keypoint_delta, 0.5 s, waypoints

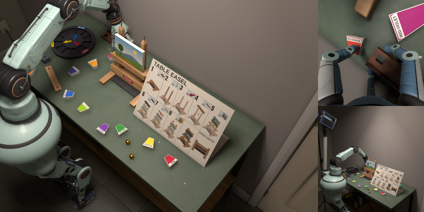R -180 1280 1310, 30 92 -26, -68 40 61, 71, tips 0 -43 147, 38 21 146, -38 22 147. Base. Camera 1304, 0 81 58, 100 0 0

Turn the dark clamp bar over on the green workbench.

R500500500475515523526485478t500517496i480489495m520489494 B500500500
